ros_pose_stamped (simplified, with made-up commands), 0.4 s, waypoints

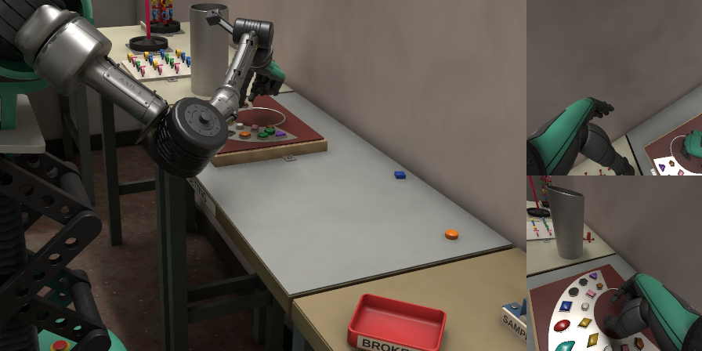R 505 26 75, -18 31 -93, 83 56 3, 13, tips 15 27 125, 15 66 126, 7 43 74, -10 40 66, -21 39 60. L 587 119 370, 0 0 -100, -100 0 0, 96, tips 15 12 123, 21 -106 124, 4 -106 125, -12 -107 122, -28 -104 102. Base. Camera -35 -1288 563, 37 83 -42, 92 -39 3
right_pose: {position: {x: 0.5048, y: 0.0262, z: 0.0753}, orientation: {x: -0.458, y: -0.870, z: -0.096, w: 0.153}}
right_gripper: {position: 0.0131}
right_thumb: {thumb_x: 0.0149, thumb_y: 0.0269, thumb_z: 0.1246}
right_index: {index_x: 0.0151, index_y: 0.0665, index_z: 0.1255}
right_middle: {middle_x: 0.0065, middle_y: 0.0434, middle_z: 0.0743}
right_ring: {ring_x: -0.0096, ring_y: 0.0402, ring_z: 0.0664}
right_little: {little_x: -0.0212, little_y: 0.0391, little_z: 0.0596}
left_pose: {position: {x: 0.5873, y: 0.1188, z: 0.3705}, orientation: {x: 0.707, y: -0.707, z: 0.000, w: 0.001}}
left_gripper: {position: 0.0960}
left_thumb: {thumb_x: 0.0151, thumb_y: 0.0120, thumb_z: 0.1231}
left_index: {index_x: 0.0211, index_y: -0.1057, index_z: 0.1242}
left_middle: {middle_x: 0.0040, middle_y: -0.1062, middle_z: 0.1253}
left_ring: {ring_x: -0.0125, ring_y: -0.1069, ring_z: 0.1215}
left_little: {little_x: -0.0281, little_y: -0.1044, little_z: 0.1022}
base: {forward: 0.0000, left: 0.0000, turn_left: 0.000}

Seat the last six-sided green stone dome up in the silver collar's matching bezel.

right_pose: {position: {x: 0.5095, y: -0.0312, z: 0.0777}, orientation: {x: -0.604, y: -0.749, z: -0.181, w: 0.205}}
right_gripper: {position: 0.0129}
right_thumb: {thumb_x: 0.0151, thumb_y: 0.0269, thumb_z: 0.1246}
right_index: {index_x: 0.0149, index_y: 0.0667, index_z: 0.1255}
right_middle: {middle_x: 0.0065, middle_y: 0.0433, middle_z: 0.0743}
right_ring: {ring_x: -0.0096, ring_y: 0.0407, ring_z: 0.0659}
right_little: {little_x: -0.0210, little_y: 0.0391, little_z: 0.0596}
left_pose: {position: {x: 0.5872, y: 0.1187, z: 0.3705}, orientation: {x: 0.707, y: -0.707, z: 0.000, w: 0.000}}
